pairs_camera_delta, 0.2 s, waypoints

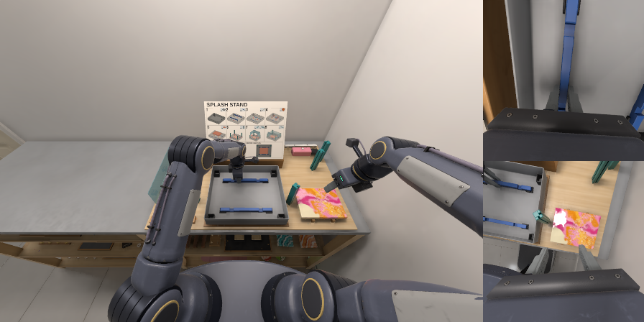R 330 89 559, -7 48 88, 96 -19 18, 60. L -14 100 865, 4 68 73, 0 73 -68, 15. Base. Head 0 47. Camera 732, 0 -68 -73

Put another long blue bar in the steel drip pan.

R: position x=+0 y=+0 z=+1 rotation rx=-0.1 ry=+0.0 rz=+0.0 | L: position x=+0 y=+3 z=+3 rotation rx=+0.0 ry=-0.1 rz=+0.0 grip=+17 | base forward=+0 left=+0 turn_left=+0.0
